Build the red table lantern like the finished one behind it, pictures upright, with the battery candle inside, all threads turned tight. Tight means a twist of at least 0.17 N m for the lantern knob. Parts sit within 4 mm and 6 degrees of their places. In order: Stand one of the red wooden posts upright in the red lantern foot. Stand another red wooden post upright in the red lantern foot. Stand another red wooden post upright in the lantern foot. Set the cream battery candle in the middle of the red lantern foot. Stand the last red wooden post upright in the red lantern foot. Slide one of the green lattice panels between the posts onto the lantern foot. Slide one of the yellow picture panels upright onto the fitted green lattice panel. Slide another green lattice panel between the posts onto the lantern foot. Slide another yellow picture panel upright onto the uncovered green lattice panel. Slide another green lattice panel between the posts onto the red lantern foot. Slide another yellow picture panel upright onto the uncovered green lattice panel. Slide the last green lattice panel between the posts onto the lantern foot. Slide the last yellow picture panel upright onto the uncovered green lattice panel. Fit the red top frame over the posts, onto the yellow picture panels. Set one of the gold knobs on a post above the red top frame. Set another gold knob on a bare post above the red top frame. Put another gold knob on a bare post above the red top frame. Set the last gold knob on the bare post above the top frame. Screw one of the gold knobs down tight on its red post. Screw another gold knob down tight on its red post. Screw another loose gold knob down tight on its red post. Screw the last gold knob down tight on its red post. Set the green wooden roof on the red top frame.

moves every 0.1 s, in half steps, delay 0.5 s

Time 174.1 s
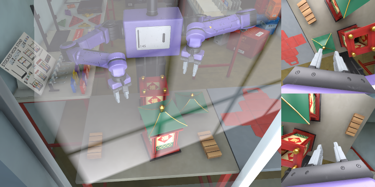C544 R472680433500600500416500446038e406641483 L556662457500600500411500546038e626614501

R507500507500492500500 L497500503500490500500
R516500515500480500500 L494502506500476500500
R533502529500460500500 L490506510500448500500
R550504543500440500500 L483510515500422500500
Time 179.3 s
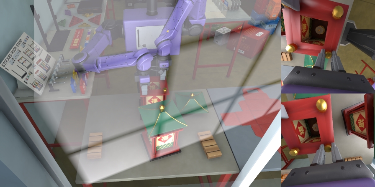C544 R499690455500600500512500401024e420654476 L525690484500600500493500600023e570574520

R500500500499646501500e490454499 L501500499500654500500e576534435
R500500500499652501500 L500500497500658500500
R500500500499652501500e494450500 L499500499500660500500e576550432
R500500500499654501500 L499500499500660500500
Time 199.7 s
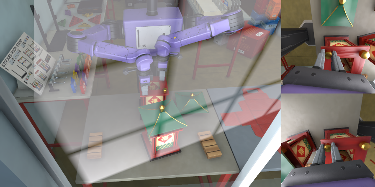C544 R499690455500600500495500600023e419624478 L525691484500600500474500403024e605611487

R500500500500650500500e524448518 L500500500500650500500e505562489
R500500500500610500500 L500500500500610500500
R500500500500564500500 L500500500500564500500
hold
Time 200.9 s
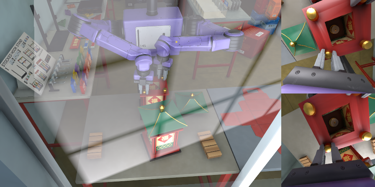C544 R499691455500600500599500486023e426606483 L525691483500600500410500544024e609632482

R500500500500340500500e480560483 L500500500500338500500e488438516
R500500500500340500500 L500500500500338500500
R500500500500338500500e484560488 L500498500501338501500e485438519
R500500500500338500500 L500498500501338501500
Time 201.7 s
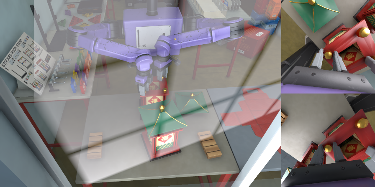C544 R499691455500600500536500593033e420619479 L525691483500600499437500422033e607618485

R499500499500338500500e497556494 L500498500501340501500e465434536
R500500500500338500500 L500498500501338501500
R500500500500338500500e498556496 L500498500501338501500e457434545
R500500500500340500500 L500500500500338500500
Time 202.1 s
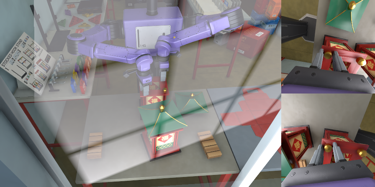C544 R499691455500600500452500588033e419628477 L525691483500600500519500402033e604607488

R499500501500340500500e501556499 L500500500500340500500e446438551
R500500500500340500500 L500500500500340500500
R500500500500338500500e504558501 L500500500500340500500e439444558
R500502500500338500500 L500500500500340500500
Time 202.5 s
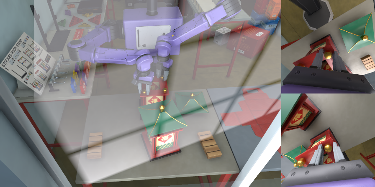C544 R499690454500600500402500520033e418636476 L525691483500600500587500451033e598596494

R500502500500346500500 L500498500500348500500e435456559
R500500500500388500500 L500498500500388500500
R500500500500434500500 L500498500500434500500
hold
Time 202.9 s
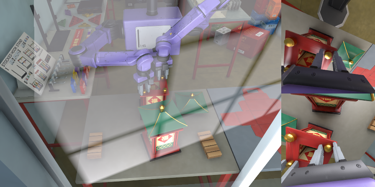C544 R499690455499600500422500438033e418644476 L525691483500600500594500535033e590586502

hold
hold
hold
R499500501500544500467e497490500 L500500500500540500467
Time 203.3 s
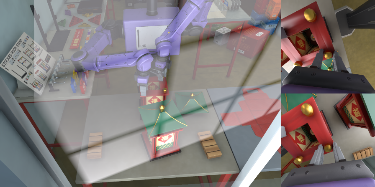C544 R499691455500600500486500401033e420652476 L525691484500600500544500590033e580578511

R499500501500588500500 L500500500500580500500
R500500500500626500500e492462500 L500502500500614500500e557532452
R501500499500640500500 L501502499500628500500
R501500499500644500500e492452500 L501502499500630500500
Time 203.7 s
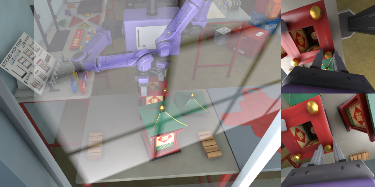C544 R499691454499600500493500400033e420653476 L525691483500600500538500593033e578578512

R500500500499646499500 L500502500500632500500
R500500500499648499500e494454503 L500500500500632500500e557554449
R500500500499642499500 L500500500500628500500
R500500500500618500500 L501500499500604500500
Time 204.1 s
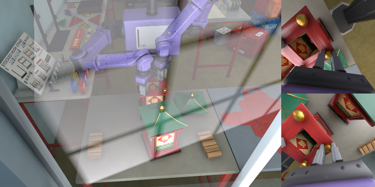C544 R499691455500600500451500413023e419650476 L525691484500600500571500571024e582580509

R501500499500588500500e501472501 L501500499500578500500
R500500500500564500500 L500500500500558500500
R500500500500554500500 L500500500500548500500
R500500500500550500500 L500500500500544500500e514522483
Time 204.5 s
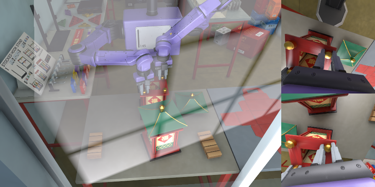C544 R499691455500600500404500473023e418642476 L525691484500600500600500507024e591587501

R500500500500554500500e503488500 L500500500500548500500
R500500500500576500500 L500502500500570500500
R500500500500604500500e503470503 L500502500500596500500e525544474
R500500500500628500500 L500502500500616500500
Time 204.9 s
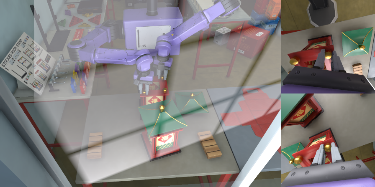C544 R499691455500600500402500522023e418637477 L525691483500600500593500463024e596593496

R500500500500636500500e506456506 L500502500500624500500e528558471
R500500500500618500500 L501502499500608500500
R500500500500592500500 L500502500500590500500
R500500500500570500500e506480503 L500502500500572500500e511534486
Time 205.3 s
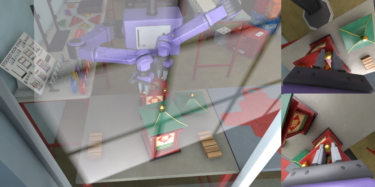C544 R499691455500600500415500553023e418634477 L525691483500600500578500437024e599597494

R500500500500558500500 L500500500499564499500
R500500500500554500500 L500502500499560499500
R500500500500552500500 L500502500500558500500
R500500500500542500500 L500502500500548500500e507524490
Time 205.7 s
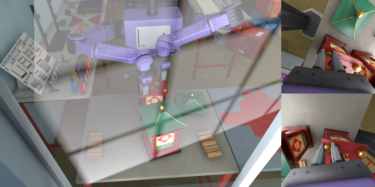C544 R499691455500600500467500594023e418628478 L525691483499600500527500404024e603605489

R500500500500532500500 L500502500500536500500
R500500500500524500500e501494501 L500502500500526500500
R500500500500520500500 L500502500500522500500
R500500500500518500500 L500502500500520500500
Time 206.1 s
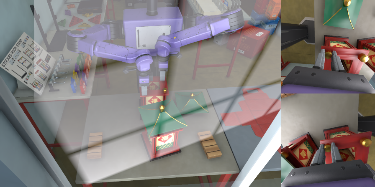C544 R499691455500600500500500600023e419624478 L525691484500600500491500400024e605609487

R500500500500518500500 L500502500500522500500
R500500500500528500500 L500502500500532500500
R500500500500538500500e500490503 L500502500499542499500
R500500500500538500500 L500502500499540499500
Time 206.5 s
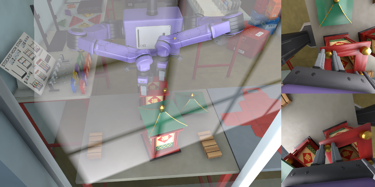C544 R499691455500600500518500598023e420622479 L525691483500600500471500404024e606612486

R499500501500530500500 L500502500500534500500
R499500501500524500500 L500500500500524500500
R500500500500494500500 L500500500500492500500
hold
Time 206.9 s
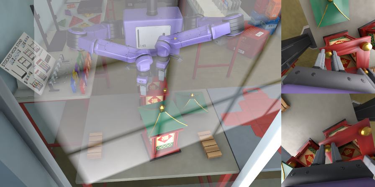C544 R499691455500600500529500596023e420621479 L525691483500600500458500409024e606614486

hold
hold
hold
hold
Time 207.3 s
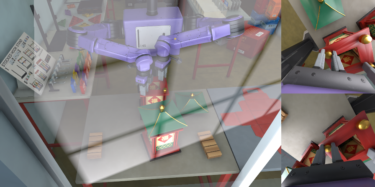C544 R499691455500600500544500590023e420619479 L525691483500600500442500418024e606615485

L500500500500518500500
L501502499500536500500e506522494
L501502499500552500500
L501502499500558500500
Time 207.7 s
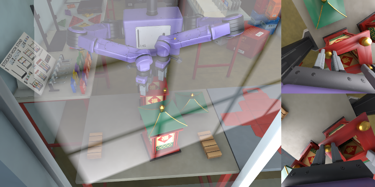C544 R499691454500600500539500592023e420620479 L525691483500600500449500414024e606614486

L501502499500562500500
L501502499500560500500
L501502499500550500500e504524493
L500500500500500500500
hold
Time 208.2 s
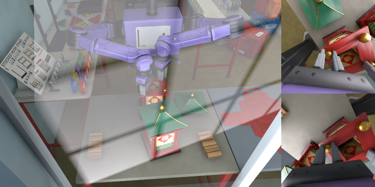C544 R499691455500600500539500592023e420620479 L525691483500600500437500422024e607616485

hold
hold
hold
R500500500500506500504 L500500500500504500504
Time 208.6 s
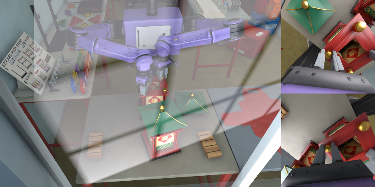C544 R499691455500600500539500592023e420620479 L525691483500600500417500445024e608619484

R500500500500530500500 L500502500500528500500
R500500500500558500500e506482506 L500502500500556500500
R500500500500580500500 L500502500500580500500
R500500500500590500500 L500502500500592500504
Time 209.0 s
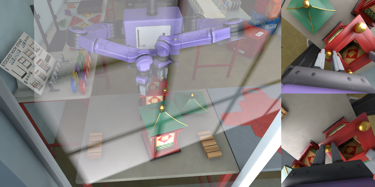C544 R499691454500600500538500592023e420620479 L525691483500600500420500440023e607619484

R500500500500594500500e513466510 L500502500500596500500e507542490
R500500500500592500504 L500502500500592500500
R500500500500568500500 L500500500500566500500
R500498500500540500511 L500500500500540500512
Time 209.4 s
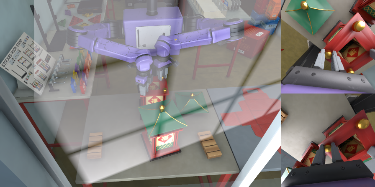C544 R499691455500600500548500588023e421618479 L525691483500600500415500448024e607620484

hold
hold
L500500500
R500500500500494500500 L500498500500494500500
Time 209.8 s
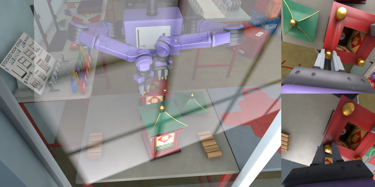C544 R499691454500600500583500555025e422613481 L525691483500600500400500495024e608625483

R500492500500466500500e493514496 L500492500500464500500
R500482500500434500500e489522495 L500482500500430500500
R500470500500408500500e486526495 L500470500500402500500
R497462500500396500500e484524496 L500460500500388500500
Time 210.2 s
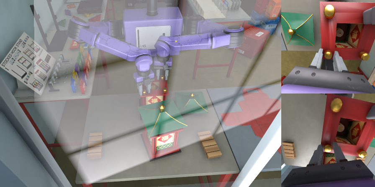C544 R499691454500600500592500540036e423611481 L525691483500600500401500512036e608627482

R496460502500392500500e483524498 L503460500500384500500e499434527
R493466504500390500500e480524500 L508466497500382500500e502438530
R485478513500390500500e473530502 L517476488500382500500e508448532
R474486522500388500500e465532508 L525486477500382500500e513454532
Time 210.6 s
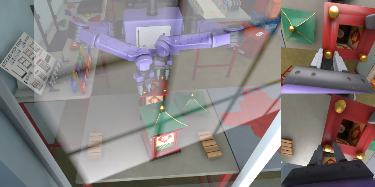C544 R499690454500600500586500551036e422612481 L525690483500600500400500498036e608625483

R464494540500388500500e452536515 L534492458500382500500e521464534
R457496559500388500500e445534522 L540496441500382500500e520470531
R465498583500390500500e450530524 L534496419500382500500e508476521
R480498599500390500500e462524519 L522496402500382500500e489476509
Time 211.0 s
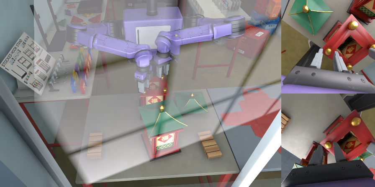C544 R499684455500600500544500590036e420616481 L525684483500600500419500441036e608615486

R502498602501390501500e486520503 L499496400500382500500e463472495
R520498592501390501500e508518489 L481496407500384500500e442468489
R531498571501390501500e525518477 L470496427500384500500e433462489
R532500553500390500500e528524474 L469498446500384500500e433460494
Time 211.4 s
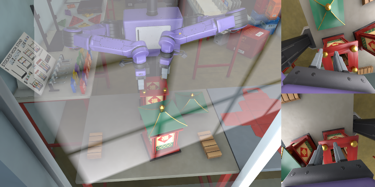C544 R494682460500600500486500599036e413622483 L530683478500600500470500404036e611609492

R525506535500390500500e525534474 L474506467500382500500e439460503
R519516521500390500500e518546478 L483516481500382500500e448462508
R510530510500390500500e511558483 L490528490500382500500e452466510
R504538504501390499500e507566487 L496538496500382500500e454470511
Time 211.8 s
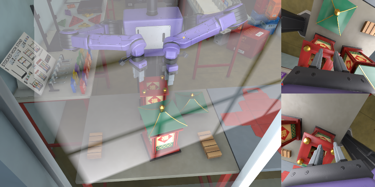C544 R493682475500600500432500574036e409625484 L531682463500600500533500406036e607605492

R501540501500390500500e503568491 L499538499499382499500e452470512
R500536500500394500500e500562494 L499534499499388499500
R500524500500422500500e503546497 L500522500500418500500
hold
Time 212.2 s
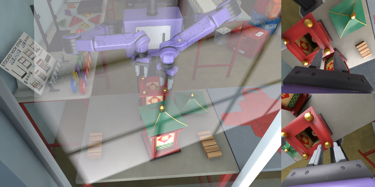C544 R497682481500600500403500523036e413630480 L527683456500600501583500444036e597598492

R500504500500482500500
hold
hold
hold
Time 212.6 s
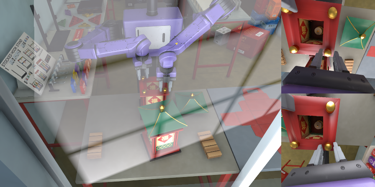C544 R497688482500600500407500464036e414640479 L526688456500600500600500504036e590594493

hold
R501500501 L499500504499500499500
R501498501500500500464 L499502504499500499464
L499502504
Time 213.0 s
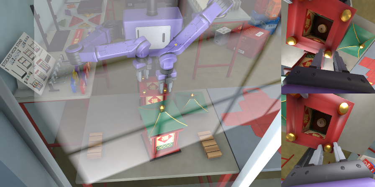C544 R497690482500600500416500446036e414643478 L527690456500600501597500524036e588592494

hold
hold
R501498501500508500500 L500502503500508500500
R501498501500544500500 L500502503500548500500
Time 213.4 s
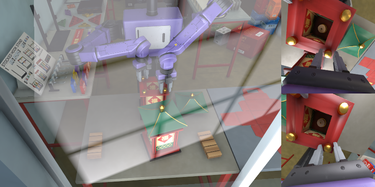C544 R497690482500600500416500446036e414643478 L526690456500600501597500524036e588592494

R501498501500586500500e499470501 L500502503500594500500
R500500500500622500500 L500502503500632500500e547550468
R500498500500638500500 L501502501500652500500
R500498500500644500500 L501502501503658500500e552566466
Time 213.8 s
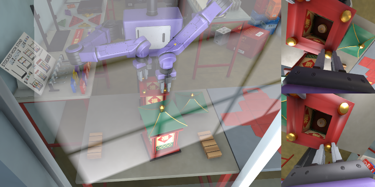C544 R497690482500600500416500446024e414643478 L526690456500600500597500524024e587592495

R500498500500646500500 L500502500501660499500
R500498500500646500500e500450508 L500502500501660499500e543570469
R500498500500646500500 L500502500500660500500
R501500501500646500500e504452510 L501502501500660500500e535568475
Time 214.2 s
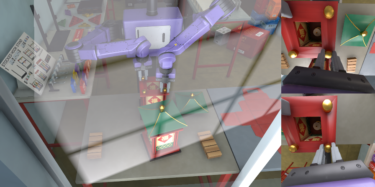C544 R498690482500600500401500487024e414639478 L526690456500600499597499478024e591595492

R501500501500646500500 L503502500500660500500
R501500501500646500500e509450511 L503502500501660499500e526566481
R500498500500646500500 L501502499501660499500
R500498500500644500500e509450514 L501502499501660499500e519564483
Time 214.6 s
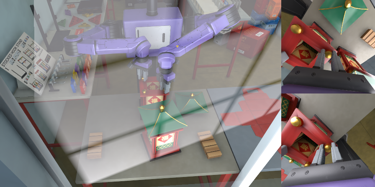C544 R497690482500600500421500561024e414631480 L526690456500600499547499412024e598605487

R501498499500644500500 L501502499501660499500
R500498500500644500500e513448515 L501502499501660499500e515562490
R500498500500646500500 L501502499500658500500
R500498500500646500500e516448521 L501502499500658500500e510562490
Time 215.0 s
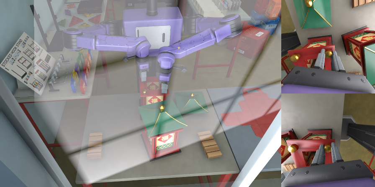C544 R498690482500600500487500599024e414623481 L526690457500600499464499407024e603614484

R500500500500646500500 L500502500501658499500
R500500500501646501500e522444524 L500502500501660499500e504562493
R500498500500646500500 L500502500501660499500
R500498500500646500500e529442528 L500502500500660500500e503562494
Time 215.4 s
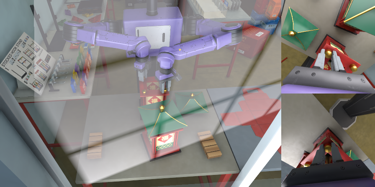C544 R498690482500600500561500579024e416614484 L526690456500600499406500467024e606623482

R500498500500646500500 L500502500500658500500
R500498500500646500500e535442533 L501502501500660500500e497562497
R500498500501638501500e549428547 L500502500500652500500
R500498500500602500500 L500502500500612500500
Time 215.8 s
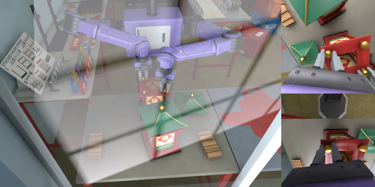C544 R498690482500600500599500513024e419606487 L526690456500600500413500550024e607632480

R500498500500552500510 L500502500500558500510
R500498500500478500509 L500502500500486500509
R500500500500416500500 L499502501500430500500
R499500499500374500500e464552463 L499500499500392500500e504460501
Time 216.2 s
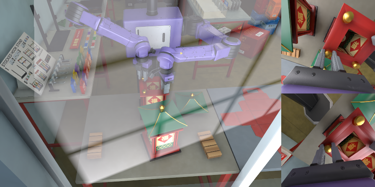C544 R498690482500600500579500439024e424596492 L526690456500600500481500598024e607641480

R499500499500354500500 L500500500500374500500
R500500500500348500500e459568458 L500498500500370500500e503458503
R500500500500346500500 L500498500500368500500
R500500500500346500500e468568467 L500498500500368500500
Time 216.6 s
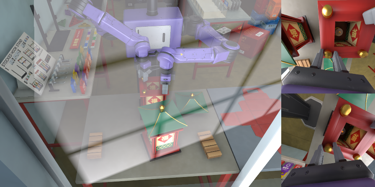C544 R498690482500600500562500421033e428590497 L526690456500600500510500599033e606646479

R500500500500346500500 L500500500499368501500
R500500500500346500500e477566472 L500500500499368501500e500456506
R500500500500348500500 L500500500499368501500
R500500500500348500500e481562476 L500498500501368501500e496458507
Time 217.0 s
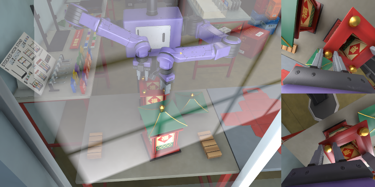C544 R498690482500600500599500486033e423598491 L526690456500600500447500585033e607640480

R500500500499348499500 L500498500501368501500
R500502500499346499500e485560481 L500500500501368501500e493456507
R500502500500346500500 L500500500500368500500
R500502500500346500500e491560483 L500500500500368500500e489454509
